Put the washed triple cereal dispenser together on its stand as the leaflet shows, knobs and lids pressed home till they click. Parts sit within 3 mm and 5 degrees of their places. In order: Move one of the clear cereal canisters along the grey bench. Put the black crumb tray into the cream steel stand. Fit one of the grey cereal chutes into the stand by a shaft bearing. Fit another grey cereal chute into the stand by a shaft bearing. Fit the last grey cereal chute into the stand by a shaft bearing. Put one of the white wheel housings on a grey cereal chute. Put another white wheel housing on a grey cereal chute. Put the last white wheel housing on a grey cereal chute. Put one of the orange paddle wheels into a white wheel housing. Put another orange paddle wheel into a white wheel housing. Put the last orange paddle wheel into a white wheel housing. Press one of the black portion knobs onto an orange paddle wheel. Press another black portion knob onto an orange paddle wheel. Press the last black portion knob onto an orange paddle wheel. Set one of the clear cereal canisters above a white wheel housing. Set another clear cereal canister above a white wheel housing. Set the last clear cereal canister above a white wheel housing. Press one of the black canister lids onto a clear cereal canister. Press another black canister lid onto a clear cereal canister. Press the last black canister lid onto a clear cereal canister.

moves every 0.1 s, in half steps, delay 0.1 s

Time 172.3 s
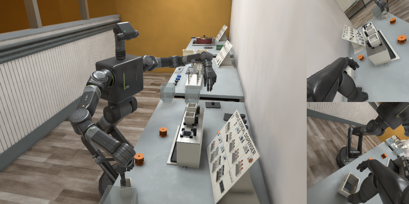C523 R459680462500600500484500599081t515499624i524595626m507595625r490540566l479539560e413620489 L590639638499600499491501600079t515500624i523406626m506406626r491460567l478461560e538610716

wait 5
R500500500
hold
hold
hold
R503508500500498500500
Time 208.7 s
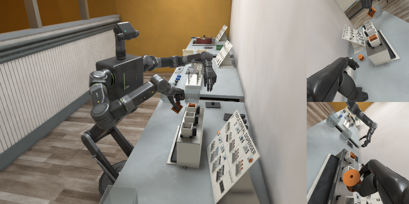C523 R530629541534594499550482585005t515531624i517557626m506546563r490543555l478542550e438614490 L590639638499600498491501600079t515500624i523406626m506406626r491460567l478461560e538610716

R516500455476484472500
R516502455475484474500
R515502456473482473500
R516516457475482474500
R514528461478484476500
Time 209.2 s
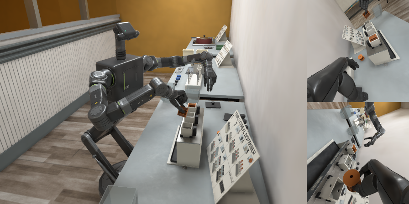C523 R536629529557581487532493594005t515531624i517557626m506546563r490543555l478542550e435616490 L590639638499600498491501600079t515500624i523406626m506406626r491460567l478461560e538610716

R509538472485490484500t503509498e484518501
R502536487e487514501
R498524496498498496500e492508501
R497508500
R497500500500500500500
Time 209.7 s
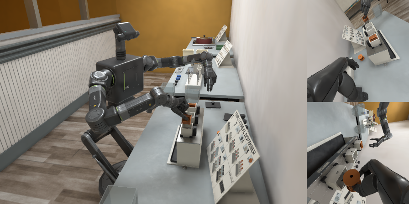C523 R539636523567572483524500597005t516531624i517557626m506546563r490543555l478542550e431621490 L590639638499600499491501600079t515500624i523406626m506406626r491460567l478461560e538610716

hold
hold
hold
R497500500500500497500
R496502502498500493500
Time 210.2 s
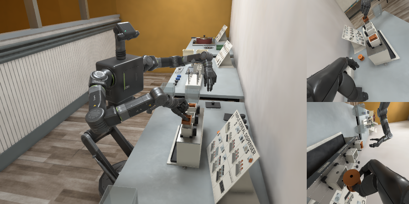C523 R539637523567572483524500597005t516531624i517557626m506546563r490543555l478542550e431621490 L590639638499600499491501600079t515500624i523406626m506406626r491460567l478461560e538610716

R494502501499502492500
R496502499498502493500
R497502500499500494500
R499508502500500497500
R497514500
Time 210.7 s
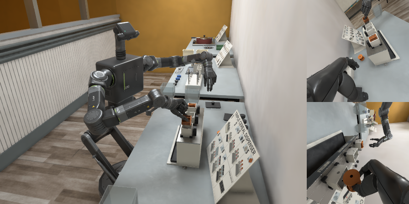C523 R539638523571568482525500597005t516531624i517557626m506546563r490543555l478542550e429622490 L590639638499600498491501600079t515500624i523406626m506406626r491460567l478461560e538610716

R497524500
R498528499
R497538498t502508498i501491497r500500501l500500501
R495546496t503509498i501490497
R498538496
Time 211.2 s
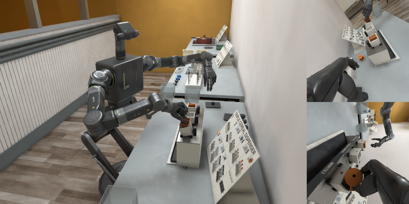C523 R539643524571568482525500597005t515531624i516556626m506546563r490543556l478542551e428624491 L590639639499600498491502600079t515500624i523406626m506406626r491460567l478461560e538610716

R500536497t501510498i502491497
R500538497r500500499
hold
hold
hold
hold
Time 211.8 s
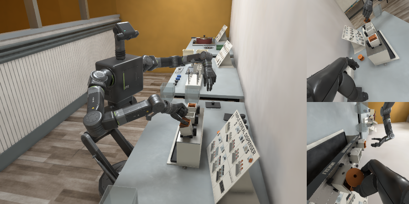C523 R539644524572567482525499597005t515531624i516556625m506546563r490543556l478542551e427626491 L589639639499600498491502600079t515500624i523406626m506406626r491460567l478461560e538610716

R497528498
R497518498
R500506497
R500492497
R498478499
R498466499
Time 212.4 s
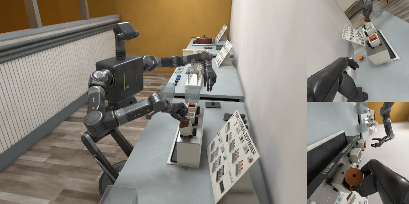C523 R539643523570569482525500597004t516532624i517556626m506546563r490543556l478542551e428625491 L590639638499600498491501600079t515500624i523406626m506406626r491460567l478461560e538610716

R498466499t500506499i501493498m500499501r500500501
R497474500t500504499i500494498m500499502r500499502l501499501
R497484500m500499503r500499503l501499502
Rm500499503r500499503l501499502
Rm500499503l501499502
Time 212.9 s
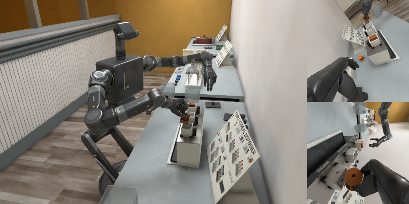C523 R539637523571568482525500597004t515531624i516556626m506544565r490542558l478541553e429622490 L590639639499600498491501600079t515500624i523406626m506406626r491460567l478461560e538610716

hold
hold
R498500499500500497500
R498500499499500494500
R500500500497500490500
R501500498495500486500
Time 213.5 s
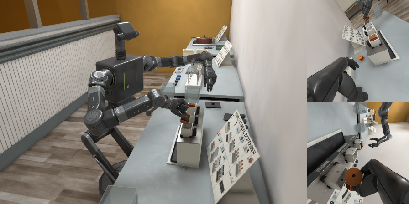C523 R539637523573566481525500597004t515531624i516556626m506543567r490542560l479540554e429623490 L590639639499600498491501600079t515500624i523406626m506406626r491460567l478461560e538610716

R503502500495500484500
R504504498494502481500
R503504500494502481500
R501506498495500484500
R501508498498500489500
